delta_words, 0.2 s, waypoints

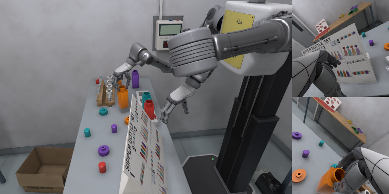R -137 516 980, 0 100 0, -95 0 -30, 34, tips 14 25 134, 26 74 136, 6 75 135, -11 45 62. L 130 489 674, 0 100 0, 89 0 46, 104, tips 9 10 133, 25 -112 135, 6 -113 135, -11 -113 131. Base. Camera 696, 0 51 86, 100 -1 0

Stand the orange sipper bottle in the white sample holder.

R right 0 close 15t502523494i498489497m500489497r500500499 L right 0t500500500m500500500r500500500 B500500500
